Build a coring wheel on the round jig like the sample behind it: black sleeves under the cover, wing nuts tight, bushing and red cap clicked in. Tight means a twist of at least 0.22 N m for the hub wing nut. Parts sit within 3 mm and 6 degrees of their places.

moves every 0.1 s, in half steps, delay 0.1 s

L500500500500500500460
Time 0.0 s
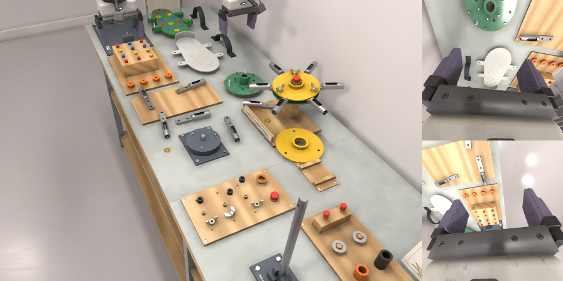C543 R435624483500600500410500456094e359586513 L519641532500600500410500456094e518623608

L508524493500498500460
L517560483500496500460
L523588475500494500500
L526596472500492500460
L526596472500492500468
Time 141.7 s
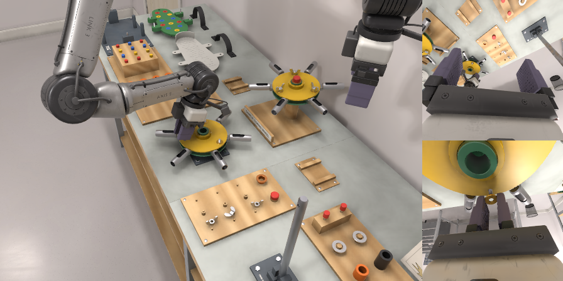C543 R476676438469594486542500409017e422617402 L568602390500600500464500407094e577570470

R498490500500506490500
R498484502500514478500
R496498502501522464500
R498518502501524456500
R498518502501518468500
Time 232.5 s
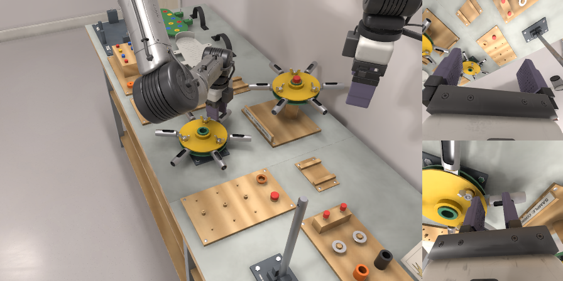C543 R502678463500600500556500583032e476606392 L568602390500600500464500407094e577570470

R486500472
R474500480
R458500497
R446500515
R446500531
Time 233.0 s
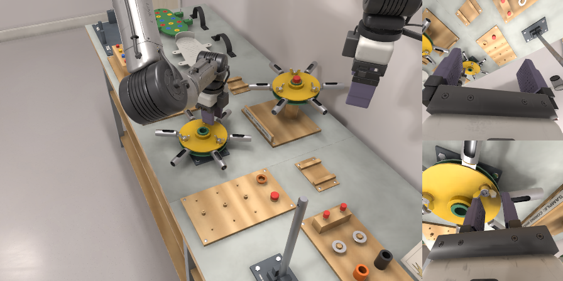C543 R498678459501600500557500582031e471603387 L568602390500600500464500407094e577570470

R453500541
R473500542
R493500538
R512500528
R530500520
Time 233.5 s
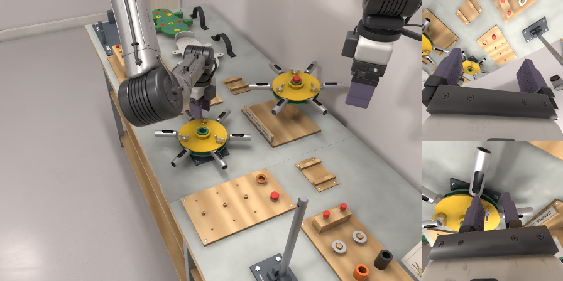C543 R489678468500600499557501582032e468609392 L568602390500600500464500407094e577570470

R546500501502500500500
R554500485
R554500469
R549498459
R527498458
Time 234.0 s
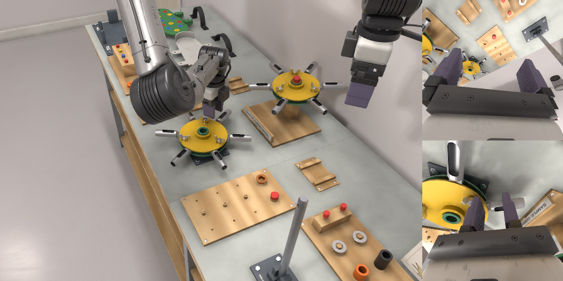C543 R500678466500600500557500582032e474608393 L568602390500600500464500407094e577570470

R505500462
R486502472
R474500482
R462500505
R458500521
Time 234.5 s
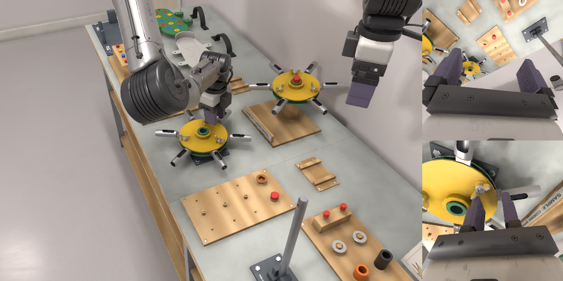C543 R499678459500600500557500582031e471603388 L568602390500600500464500407094e577570470

R462502515
R470504498500500502478
R486504490
hold
hold
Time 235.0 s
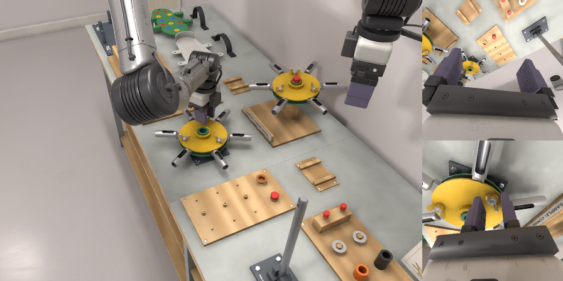C543 R493678460500600500557500582024e467604387 L567602390500600500464500407094e577570470

hold
hold
hold
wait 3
R500500500500538500500
R500500500500574500500
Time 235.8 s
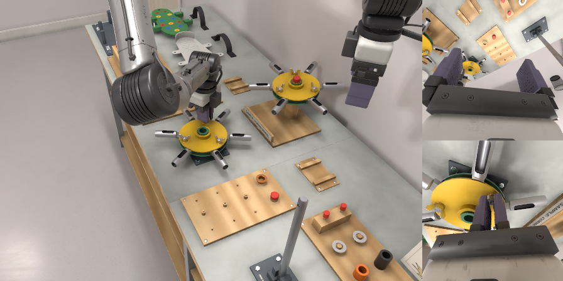C543 R493678460500600500557500582010e467604387 L568602390500600500464500407094e577570470

R500500500502592498500
R500500502502594498500
R500500502500594500500
R500500502500592500497e454526521
R502500502500580500508
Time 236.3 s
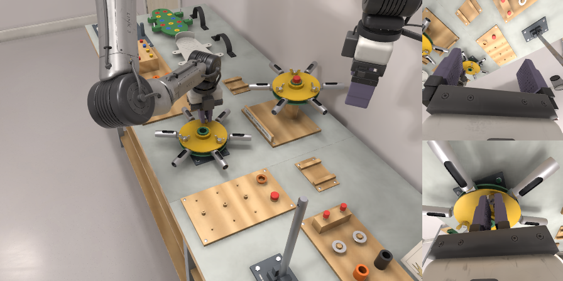C543 R492678460500600500596500529010e452612392 L567602390500600500464500407094e577570470

R502500502500568500500
R502500502500562498500
R502500500500562498500
R500500500500562500500
R500500500500558500500
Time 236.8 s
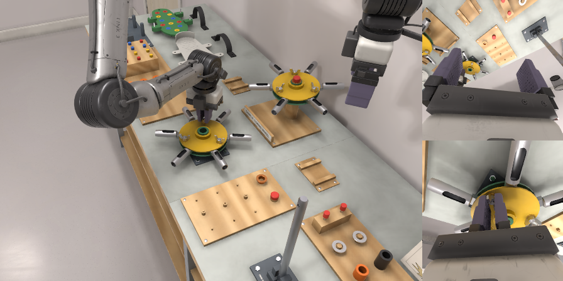C543 R492678460500600500591500459011e443617397 L568602390500600500464500407094e577570470

R500500500500546500500
R500500500500532500500
R500500500502524500500
R500500500500522500500
R500500500500522500500
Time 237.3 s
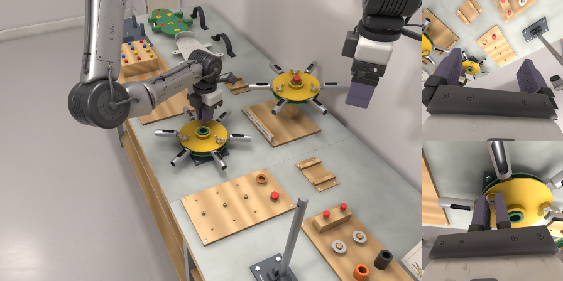C543 R493678460500600500572500431012e438619400 L568602390500600500464500407094e577570470

R500500500500522500500
hold
R500500500500508498500
hold
hold
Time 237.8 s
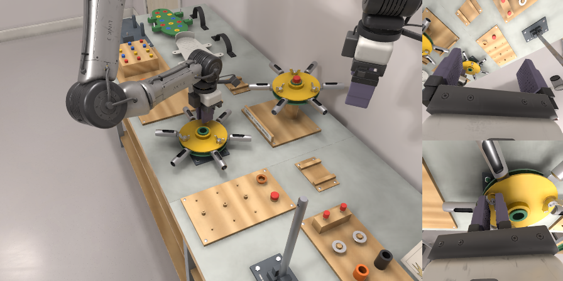C543 R493678460500600500562500422013e436620402 L568602390500600500464500407094e577570470

R500500500500502500510
R500500500500502500507
hold
hold
R500494500
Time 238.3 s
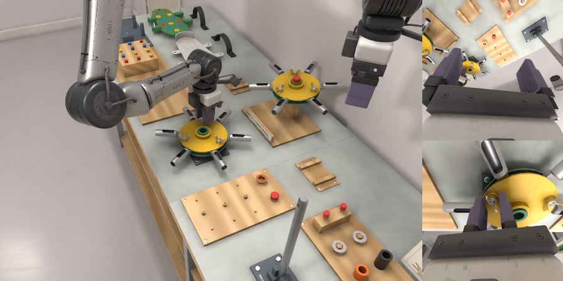C543 R493678460500600500561500421023e436620402 L568602390500600500464500407094e577570470

R502462498
R508432490500502500518e512484480
R533442457
R561472421
R578492399
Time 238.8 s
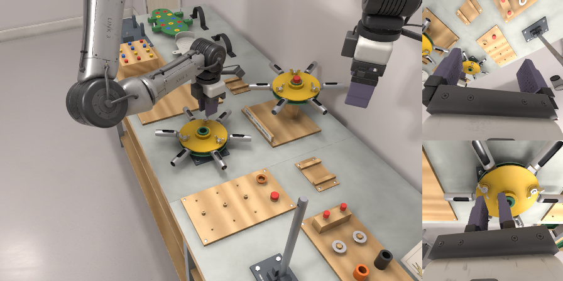C543 R497668454500600500561500420023e438617398 L567602390500600500464500407094e577570470

R580496393500502502500
R580500393
R582500393
R582500393
R580502395500502498500
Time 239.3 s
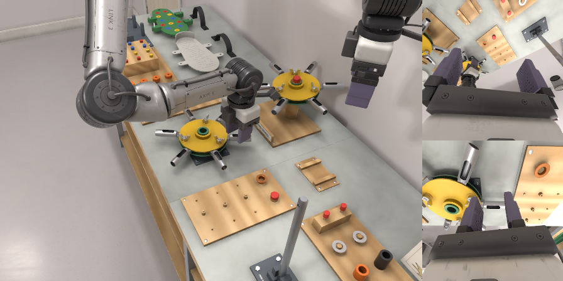C543 R516667429499600500560500420038e446609388 L568602390500600500464500407094e577570470

R571516409
R557532425
R531542457
R512542484
R498530502
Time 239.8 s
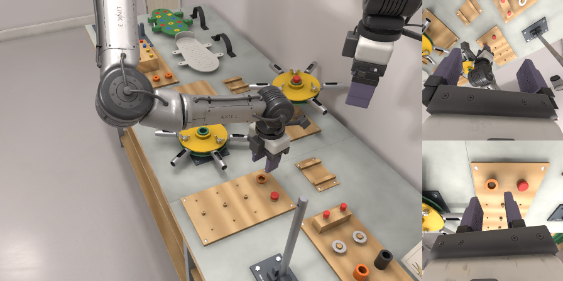C543 R532674408500600500559500419038e456606387 L568602390500600500464500407094e577570470

R498512504
hold
hold
R496510498504510498500e494500498
R494522498510520494500
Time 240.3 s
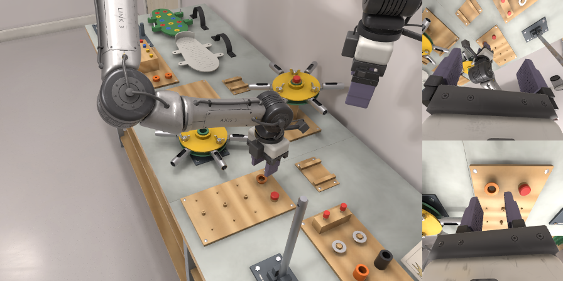C543 R532676408501600500559500419038e456607388 L568602390500600500464500407094e577570470

R494532498512524494500
R496538502510520494500
R500538502
R500534502502504498500
R502520500
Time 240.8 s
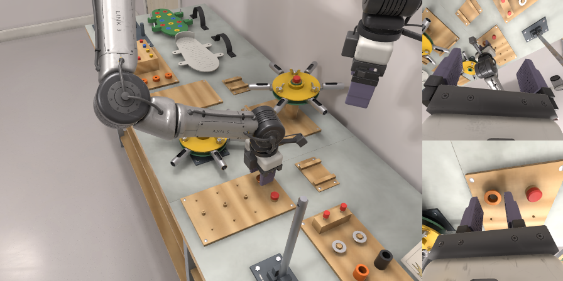C543 R531685408506600507546504411038e453610390 L568602390500600500464500407094e577570470

R500508500
hold
R500500502500500500462
hold
hold
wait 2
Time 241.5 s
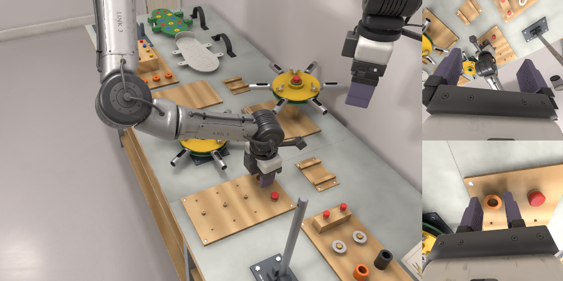C543 R531687408506600507545504411038e454611391 L568602390500600500464500407094e577570470

R500500500
hold
hold
hold
hold
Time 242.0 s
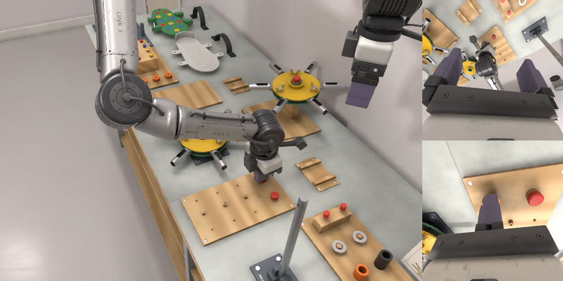C543 R532687408506600507545504411000e454611391 L568602390500600500464500407094e577570470

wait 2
R500498502498500500538
R500494502496500502500
R502494500492502508500
R502496498488504510500
R502498500490502508500
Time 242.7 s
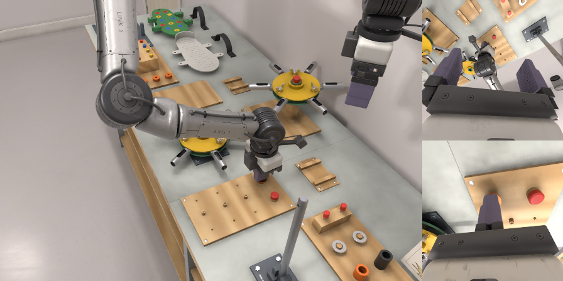C543 R531686408503600504545502411001e455611391 L567602390500600500464500407094e577570470

hold
hold
hold
hold
hold
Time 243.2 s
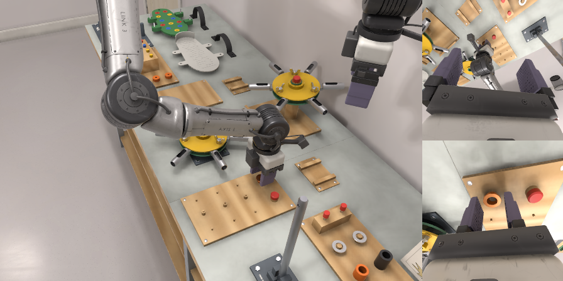C543 R532686408500600500544500410038e457612392 L568602390500600500464500407094e577570470

R500506500
R500512502500500500462
hold
R500504502
hold
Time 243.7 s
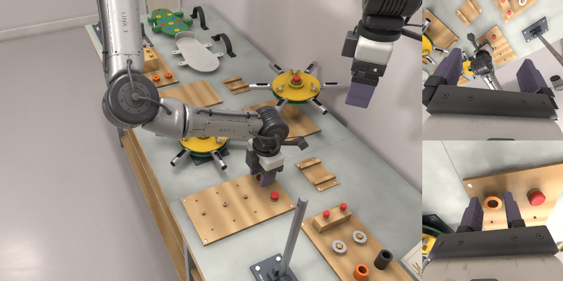C543 R532687408500600500544500410038e457612392 L568602390500600500464500407094e577570470

hold
hold
hold
hold
R490468506
R476438516
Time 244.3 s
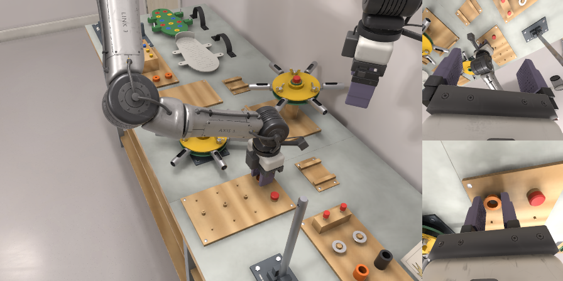C543 R532687408500600500544500410029e457612392 L568602390500600500464500407094e577570470

R453426539
R435436559500502500500
R419456575
R413478583
R409490585502500500500e442504509
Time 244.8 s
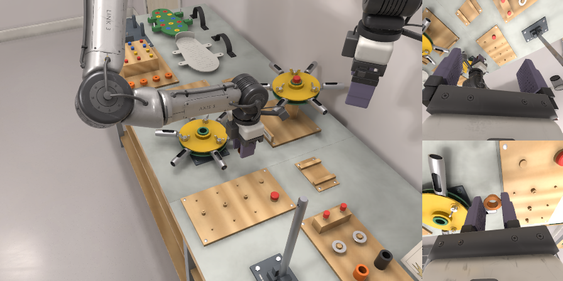C543 R519672419500600499543499410029e445609389 L568602390500600500464500407094e577570470

R409494585e444506513
R409496583e446510519
R415502579500502500500e450514525
R439510557
R467516533
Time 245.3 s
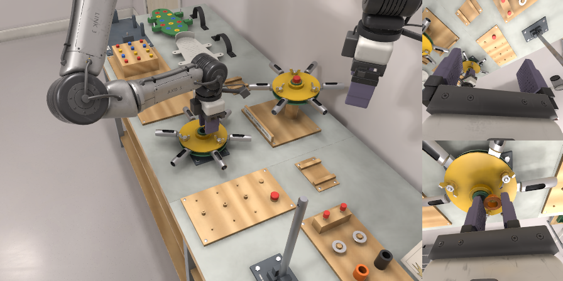C543 R496671441500600500543500410029e431611393 L568602390500600500464500407094e577570470

R490512512
hold
R500502500
hold
hold
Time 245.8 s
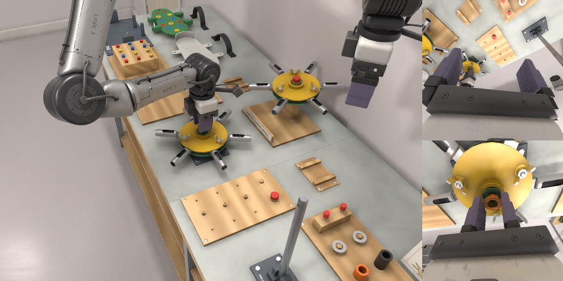C543 R491673445500600500542500409029e428613395 L568602390500600500464500407094e577570470

R500502500
R500506500
R500510500
R502510500
R500510500
R500508500
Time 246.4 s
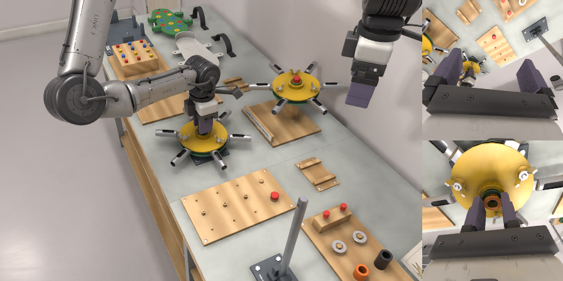C543 R491675445500600500542500409029e428613396 L568602390500600500464500407094e577570470

R500508500
R500508500
R500506500
hold
hold
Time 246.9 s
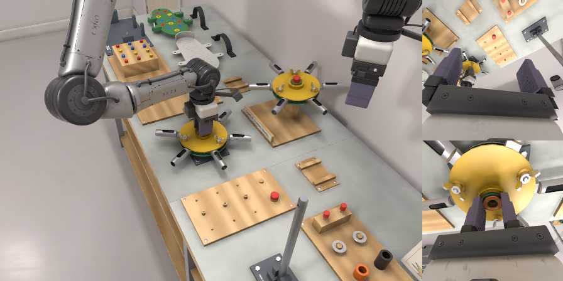C543 R491677446500600500542500409029e428614396 L568602390500600500464500407094e577570470

R500504500
R500508500
R500512500
R500514500
R500518500
R500520500498500502500
hold
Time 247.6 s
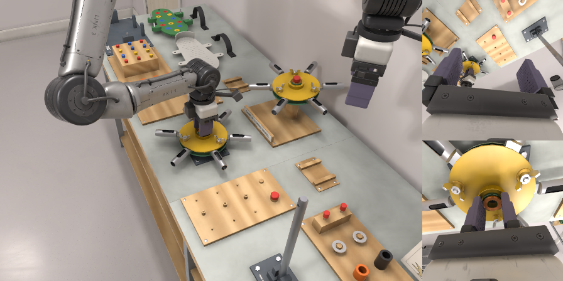C543 R492677446500600500543500410029e429614396 L567602390500600500464500407094e577570470

R500518500
hold
hold
R500510500
R500504500500500500510
R500502500500500500507
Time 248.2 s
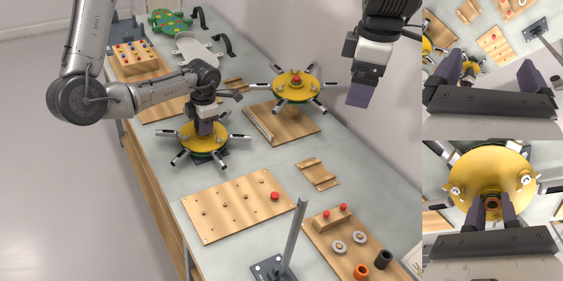C543 R492677446500600500543500410029e429614396 L568602390500600500464500407094e577570470

hold
hold
hold
R498502502
R498500502
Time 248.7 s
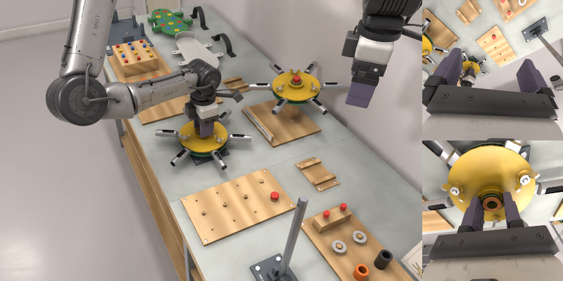C543 R492677445500600500543500410036e429614396 L568602390500600500464500407094e577570470

R498494502
R500488500500500500464
hold
hold
hold
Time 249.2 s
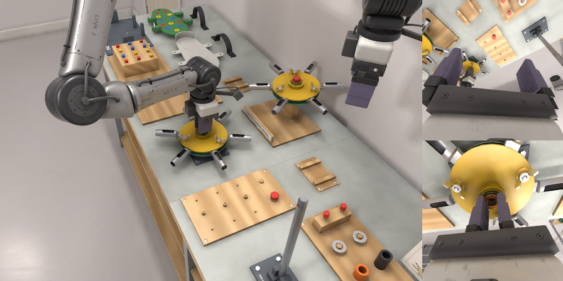C543 R492676445500600500543500410014e429614396 L568602390500600500464500407094e577570470

hold
hold
hold
R500506500
R500510500
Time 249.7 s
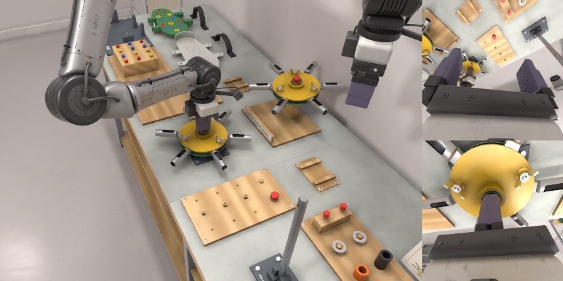C543 R492676445500600500543500410000e429614396 L568602390500600500464500407094e577570470

R498514502
R498518502
R498524500500500500500
R498528500
R498528502
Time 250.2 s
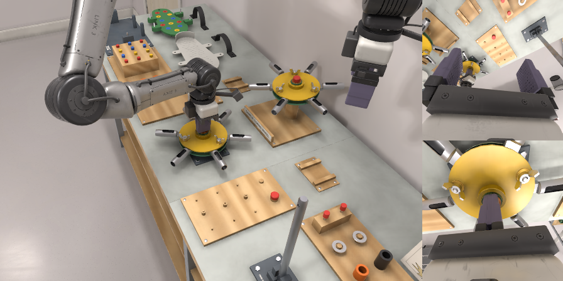C543 R492677445500600500543500410000e429614396 L567602390500600500464500407094e577570470

R498526502
R498520502
R498512502
R498504502
R498498502
R498496502
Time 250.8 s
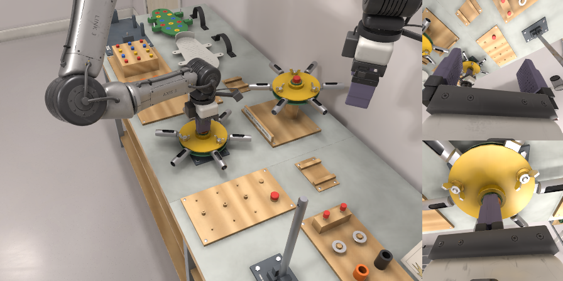C543 R492677445500600500543500410000e429614396 L568602390500600500464500407094e577570470

hold
hold
hold
R500500500500500500536
hold
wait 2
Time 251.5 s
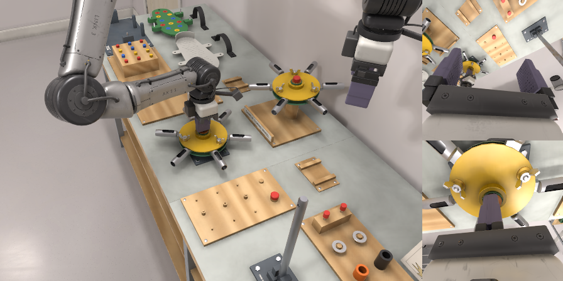C543 R491676446500600500543500410000e428614396 L568602390500600500464500407094e577570470

hold
hold
hold
hold
hold
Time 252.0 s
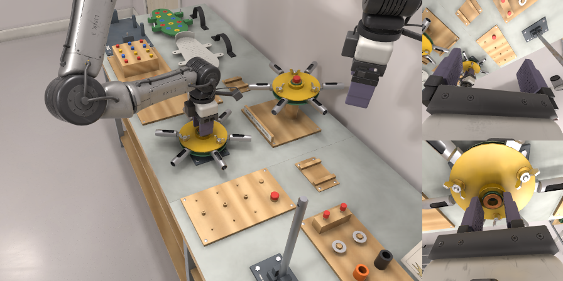C543 R491676446500600500543500410036e428614396 L568602390500600500464500407094e577570470

R500504500
R500508500500500500464
hold
hold
hold
hold
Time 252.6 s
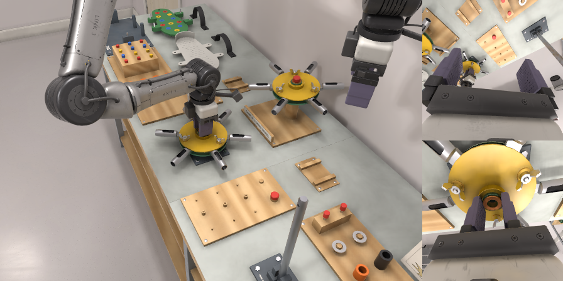C543 R491677446500600500543500410029e428614396 L568602390500600500464500407094e577570470

hold
hold
hold
hold
R500498500
hold
hold
R500498500500500500510
R500498500500500500506
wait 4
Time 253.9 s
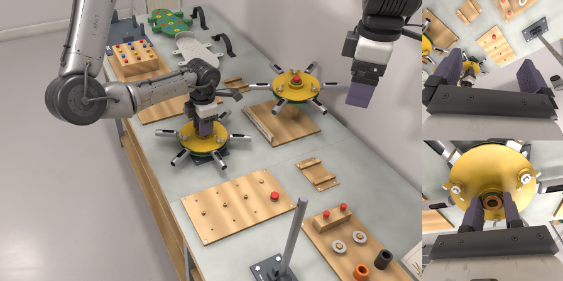C543 R491677446500600500543500410035e428614396 L568602390500600500464500407094e577570470

R508486492
R522464476
R543452453500500500495
R563456429
R577472415e545470463
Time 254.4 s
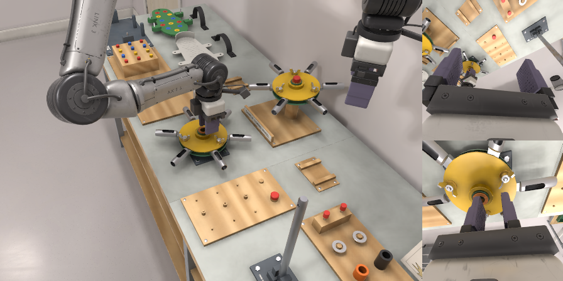C543 R497670439500600500543500410030e431611393 L568602390500600500464500407094e577570470

R585486407
R587496407500498500500
R585500407
R585502407
R585502407
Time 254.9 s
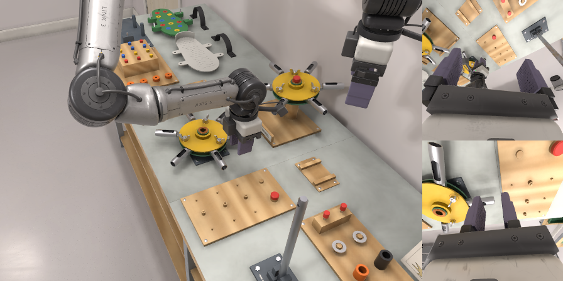C543 R519667415500600500544500410030e443605386 L568602390500600500464500407094e577570470

R583512409
R579530413
R561542433
R533540463
R510528488
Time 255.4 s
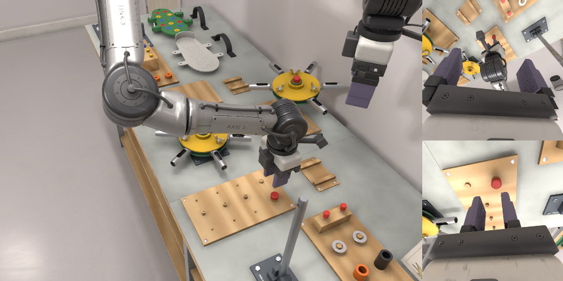C543 R538673394500600500543500410030e459605386 L568602390500600500464500407094e577570470

R500516498
hold
R500500500
hold
R498506500
